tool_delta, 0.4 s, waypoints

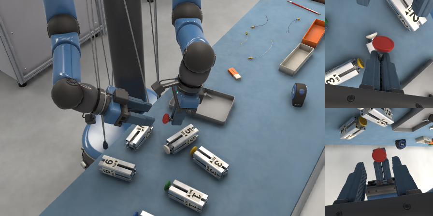R -43 701 636, 86 50 15, -16 -1 99, 44. L 39 738 651, -22 98 -3, -15 0 99, 6. Camera 870, 0 73 69, 100 0 0

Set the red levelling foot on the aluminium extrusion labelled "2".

R501500550501500500500 L503499500500501499494
